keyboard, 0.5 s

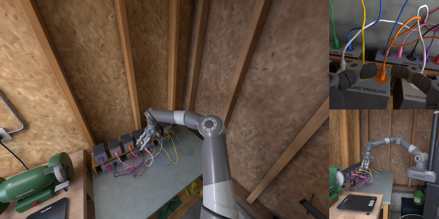R -98 670 670, -4 98 17, -79 7 -61, 22, tips 0 -23 158, 30 123 158, 0 22 160, -30 124 157. Base. Camera 847, 0 49 87, 100 0 0

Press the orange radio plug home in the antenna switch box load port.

> d57 r51 s60 k2 e3 j1 z27 thumb 0 -5 1 middle 0 5 1
